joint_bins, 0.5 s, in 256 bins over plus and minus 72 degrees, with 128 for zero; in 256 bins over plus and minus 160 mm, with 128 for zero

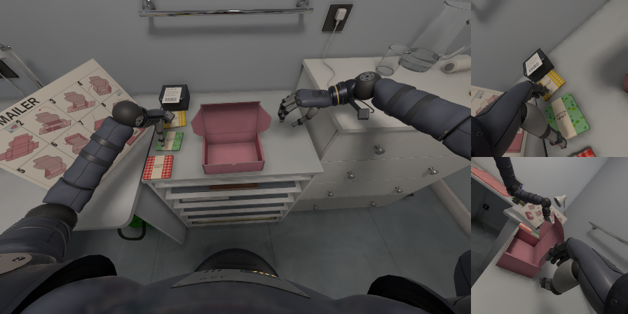R joints 81 49 -90 77 149 -59 -83, 569 -149 943, 1 44 -90, 3 90 44, 35, tips 15 22 124, 21 72 126, 4 72 125, -13 72 121, -28 75 109. L joints 27 41 -22 103 29 -76 31, 586 312 842, 5 0 -100, -100 -9 -5, 96, tips 15 12 123, 21 -105 124, 4 -106 126, -12 -107 121, -28 -104 102. Torso joints 655. Base. Camera 122 4 1356, 57 3 -82, 6 -100 0

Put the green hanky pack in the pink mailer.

128 128 128 128 128 128 128 93 128 128 128 128 128 128 128 128 128 128 128 128 128 128 128 122 126 126 122 125 140 125 255 128 128 128 128 128 128 128 128 128 128 128 128 128 128 128 128 128 128 128
